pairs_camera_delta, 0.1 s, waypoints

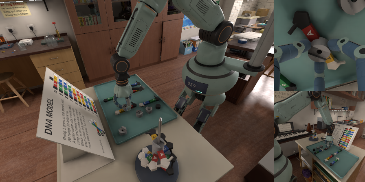R -62 82 713, 5 80 60, -52 53 -67, 31, tips 0 -23 146, 20 11 146, -21 12 146. Base. Camera 520, -5 -80 -60

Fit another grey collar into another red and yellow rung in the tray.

position x=+0 y=+1 z=+0 rotation rx=+0.0 ry=+0.3 rz=+0.3 grip=+5 thumb thumb_x=+0 thumb_y=-3 thumb_z=+0 index index_x=+3 index_y=+2 index_z=+0 middle middle_x=-1 middle_y=+1 middle_z=+0 | base forward=+0 left=+0 turn_left=+0.0
